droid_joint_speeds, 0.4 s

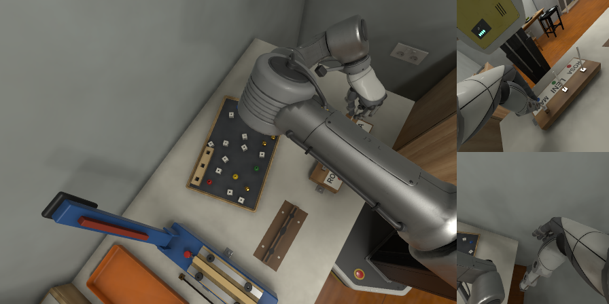R joints 108 49 -65 88 -100 92 -118, 624 -42 461, 0 0 -100, 100 0 0, 104, tips 9 -10 133, 25 112 135, 7 113 135, -11 113 131. L joints 93 30 -106 90 -41 75 58, 412 -4 114, -8 0 -100, 100 -1 -8, 0, tips 17 -41 134, 18 -58 135, 7 -47 77, -11 -43 68. Torso joints 709. Camera 331 442 778, 34 -12 -93, -63 -77 -13

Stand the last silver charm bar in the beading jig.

[0.00, 0.00, 0.00, -0.01, 0.00, 0.00, -0.01, 0.00, 0.000, 0.000, 0.000, 0.000, 0.000, 0.000, 0.000, 0.000, 0.000, 0.000, 0.000, 0.000, -0.01, 0.10, -0.02, 0.12, 0.10, -0.24, 0.21, 1.00, 0.000, 0.000, 0.000, 0.000, 0.000, 0.000, 0.000, 0.000, 0.000, 0.000, 0.000, 0.000, -0.003]
